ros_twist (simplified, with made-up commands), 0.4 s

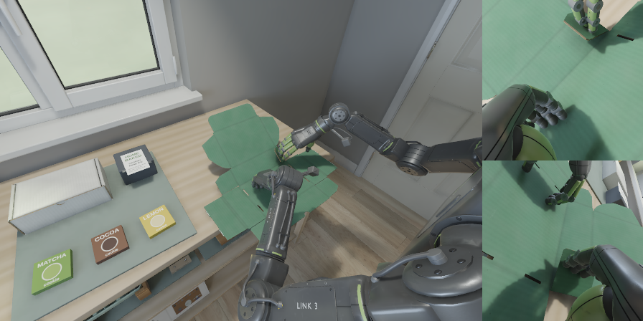R 541 -143 835, 31 -8 -95, 24 97 0, 96, tips 15 -13 123, 21 105 124, 4 106 125, -13 106 122, -28 104 103. L 473 59 797, 2 -4 -100, -96 27 -3, 57, tips 15 -11 124, 21 -83 125, 4 -83 124, -12 -86 122, -27 -88 109. Base. Camera 133 454 1425, 58 -45 -68, -60 -80 2

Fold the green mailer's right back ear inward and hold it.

right_twist: {linear: {x: 0.011, y: 0.101, z: -0.005}, angular: {x: -0.10, y: -0.47, z: 0.20}}
right_gripper: {position: 0.096}
right_thumb: {thumb_x: 0.000, thumb_y: 0.000, thumb_z: 0.000}
right_index: {index_x: 0.000, index_y: 0.000, index_z: 0.000}
right_middle: {middle_x: 0.001, middle_y: 0.004, middle_z: -0.001}
right_ring: {ring_x: 0.000, ring_y: 0.000, ring_z: 0.000}
right_little: {little_x: 0.000, little_y: 0.000, little_z: 0.000}
left_twist: {linear: {x: 0.000, y: 0.000, z: 0.000}, angular: {x: 0.00, y: 0.00, z: 0.00}}
left_gripper: {position: 0.060}
left_thumb: {thumb_x: 0.000, thumb_y: 0.000, thumb_z: 0.000}
left_index: {index_x: 0.000, index_y: 0.000, index_z: 0.000}
left_middle: {middle_x: 0.000, middle_y: 0.000, middle_z: 0.000}
left_ring: {ring_x: 0.000, ring_y: 0.000, ring_z: 0.000}
left_little: {little_x: 0.000, little_y: 0.000, little_z: 0.000}
cmd_vel: {linear: {x: 0.000, y: 0.000}, angular: {z: 0.000}}
